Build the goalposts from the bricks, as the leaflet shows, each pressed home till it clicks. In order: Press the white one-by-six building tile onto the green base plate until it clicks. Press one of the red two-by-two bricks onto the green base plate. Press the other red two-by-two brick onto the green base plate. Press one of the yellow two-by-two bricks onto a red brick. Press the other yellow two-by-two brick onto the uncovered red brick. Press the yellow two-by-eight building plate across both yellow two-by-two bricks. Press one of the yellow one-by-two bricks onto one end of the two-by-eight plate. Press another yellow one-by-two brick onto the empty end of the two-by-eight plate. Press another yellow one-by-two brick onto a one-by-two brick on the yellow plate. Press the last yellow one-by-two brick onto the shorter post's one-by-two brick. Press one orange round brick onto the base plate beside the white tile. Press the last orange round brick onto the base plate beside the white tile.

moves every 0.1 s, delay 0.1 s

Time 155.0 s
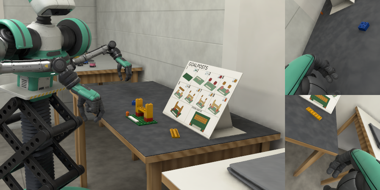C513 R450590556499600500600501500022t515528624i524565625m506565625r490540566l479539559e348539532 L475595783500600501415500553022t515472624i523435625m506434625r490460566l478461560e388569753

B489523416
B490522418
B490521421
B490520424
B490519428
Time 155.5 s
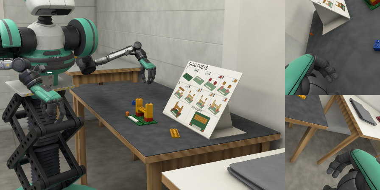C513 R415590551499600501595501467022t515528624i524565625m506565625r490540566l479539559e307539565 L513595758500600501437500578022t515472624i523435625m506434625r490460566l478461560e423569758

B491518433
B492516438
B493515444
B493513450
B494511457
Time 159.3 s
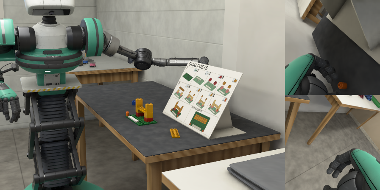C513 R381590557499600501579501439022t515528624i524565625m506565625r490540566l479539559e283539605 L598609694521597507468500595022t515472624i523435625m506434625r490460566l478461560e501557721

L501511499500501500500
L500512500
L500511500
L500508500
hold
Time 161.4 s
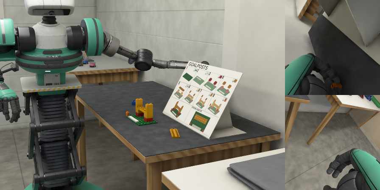C513 R380590557499600501579501439022t515528624i524565625m506565625r490540566l479539559e283539605 L599615694521597507468500595007t516466624i523446624m506442625r490460563l479461557e502557719

Lm499509496r500500497l500500498
L500500500m499510496r500500497l500500498
L498494503t501484495l500500498
L496483507m500510495r500499497l500499498
L490480518t501483494l500499498
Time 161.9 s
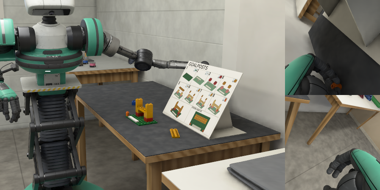C513 R381590557499600501579501439022t515528624i524565625m506565625r490540566l479539559e283539605 L598613694521597507468500595006t516465624i523447624m506442625r490460559l479460553e501557721

L482484533e481503531
L475490544t501481493i499508497m499511495r499499499l500499499
L471492548t501479492i498509497m499512494
L465494543m499513494r499499499
L457494534i498507497r500499499
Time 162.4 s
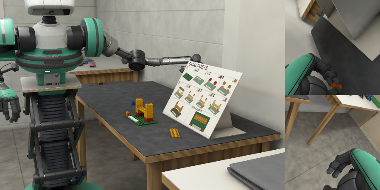C513 R380590558499600501579501439022t515528624i524565625m506565625r490540566l479539559e283539605 L589607711522597507469501595006t516465624i524448624m506442625r490458556l478458551e491560734

L450494521
L446494507
L445494494
L445494485
L446495481
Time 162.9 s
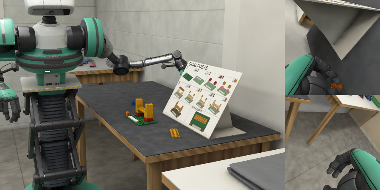C513 R380590558499600501579501439022t515528624i524565625m506565625r490540566l479539559e283539605 L563603720522597507468500595006t515465624i523448624m507442625r490457556l478458551e466569747

L446495479499501501500
L447495478499502501500
L448495475
L451495470499503502500m499514493
L456494463499505502500
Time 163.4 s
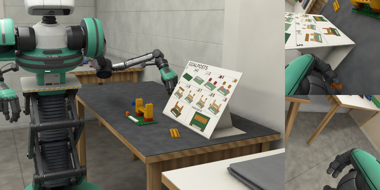C513 R380590558499600501579501439022t515528624i524565625m506565625r490540566l479539559e283539605 L532600708523597507470500595006t515465624i523448624m507442625r490457556l478458551e438574749

L469493456499508501500
L485493450499511501500
L499494445499511501500
L506495444500510501500i499506498
L506496443500507501500
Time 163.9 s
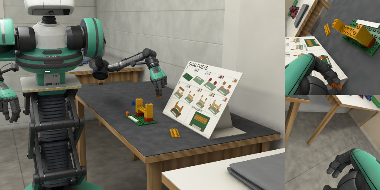C513 R380590558499600501579501439022t515528624i524565625m506565625r490540566l479539559e283539605 L522596683522597504486500599006t515465624i523448624m507442625r490457556l478458551e447576747

L503497443499505500500
L499498443
L496499443
L493500443
L492500443t502478492i498505498m498515492
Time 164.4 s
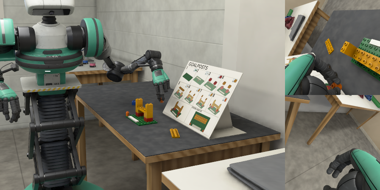C513 R380590558499600501579501439022t515528624i524565625m506565625r490540566l479539559e283539605 L523595653522598503492499600006t515465624i524448625m507442625r490457556l478458551e469577738

L489501444499499500500
L485503445
L477508453499500500500
L468514467499503500500
L461518488499505500500
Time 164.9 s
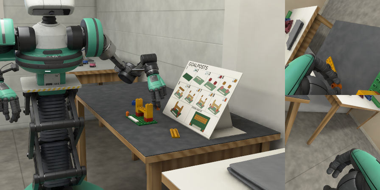C513 R381590557499600501579501439022t515528624i524565625m506565625r490540566l479539559e283539605 L514598626522597503491499600006t516465624i524447625m507442625r490457556l478458551e482578725

L460521511499507500500
L467522521499506500500
L478523518499505500500
L488518510
L495509504
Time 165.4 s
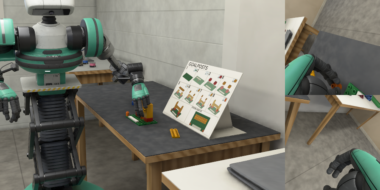C513 R380590558499600501579501439022t515528624i524565625m506565625r490540566l479539559e283539605 L498609631522597500501500600006t516465624i524447625m507442625r490457556l478458551e470578735

hold
hold
hold
L500501500
L499502499501500501500
L499503499i499504498m498516491
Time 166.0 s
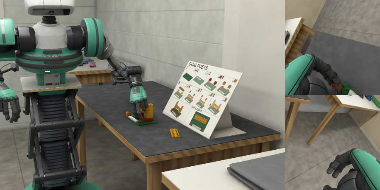C513 R380590558499600501579501439022t515528624i524565625m506565625r490540566l479539559e283539605 L497611631522598500502500600006t516465624i524447625m507442625r490457556l478458551e470578735

L499504500500500501500
L499505500
L499505500
L500505500
L500506501
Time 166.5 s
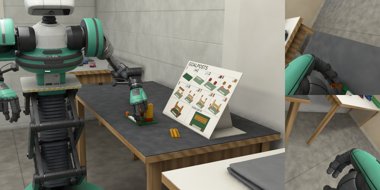C513 R380590558499600501579501439022t515528624i524565625m506565625r490540566l479539559e283539605 L497613631521598500502500600006t516466624i524448624m508443624r490457556l478458551e469579735

L501508501
L501510500t500477491i499502499
L501512500
L501500500t502476491i498508497m497510497
hold
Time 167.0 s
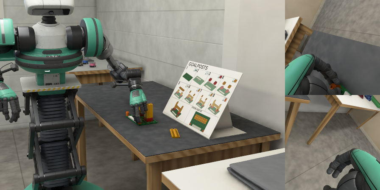C513 R380590558499600501579501439022t515528624i524565625m506565625r490540566l479539559e283539605 L496614631521598500502499600005t516465624i523449624m508442625r490457556l478458551e469579735

Lt501478491m498512495
Lt501479492m499517492
hold
hold
hold
L500501500t500485495i499503499m500513494
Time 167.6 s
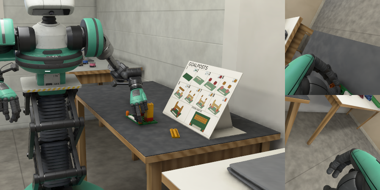C513 R380590557499600501579501439022t515528624i524565625m506565625r490540566l479539559e283539605 L497613631521598500502500600002t516463624i523452623m506441626r490457556l478458551e469579735

L500502501t500496499i500501500m500504499
L500502501t500501500i500499500m500499500
L500501500500500501500i500498500m499499500
L501500500500500504500t500501500i500498500m500498500
L503500500500500507500t500502499i500497500m500498499
